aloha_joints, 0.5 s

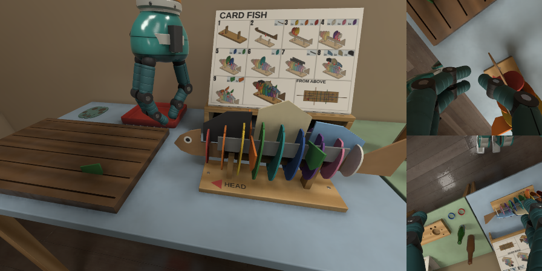R joints -18 147 61 98 -36 97 139, 317 -196 484, 0 0 -100, 0 100 0, 126, tips 0 -75 146, 12 74 147, -12 74 147. L joints 73 72 -65 116 -88 89 46, 384 250 160, -7 2 -100, 97 -24 -7, 10, tips 0 14 145, 12 -13 146, -12 -13 147. Torso joints 487. Base. Head 32 32. Camera 184 47 284, 72 44 -53, 52 -85 0
[1.281, 1.252, -1.135, 2.026, -1.535, 1.552, 0.802, 0.08, 0.000, 0.014, 0.145, 0.012, -0.013, 0.146, -0.012, -0.013, 0.147, -0.311, 2.557, 1.063, 1.703, -0.637, 1.692, 2.418, 1.00, 0.000, -0.075, 0.146, 0.012, 0.074, 0.147, -0.012, 0.074, 0.147, 0.487, 0.000, 0.000, 0.000, 0.552, 0.560]

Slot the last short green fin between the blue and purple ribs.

[1.101, 1.585, -1.099, 2.127, -1.491, 1.395, 0.932, 0.08, 0.000, 0.013, 0.146, 0.012, -0.013, 0.146, -0.012, -0.012, 0.146, -0.311, 2.558, 1.063, 1.703, -0.637, 1.692, 2.419, 1.00, 0.000, -0.075, 0.146, 0.012, 0.074, 0.147, -0.012, 0.074, 0.147, 0.487, 0.000, 0.000, 0.000, 0.550, 0.558]
